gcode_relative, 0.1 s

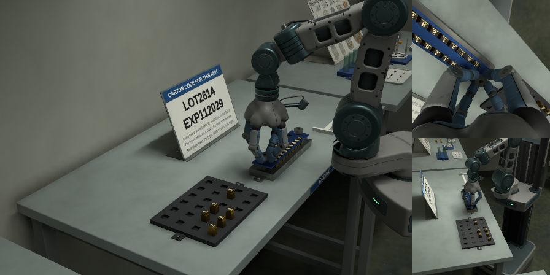R 427 -58 964, 1 0 -100, 70 72 0, 19, tips 0 -18 156, 18 0 157, 0 20 157, -20 0 156. Base. Camera 706 1186 1604, -9 -90 -42, -99 11 -3

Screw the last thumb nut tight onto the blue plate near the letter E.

G91 G1 X0.0 Y0.0 Z-0.7 A0.0 B0.0 C0.0 S4.1
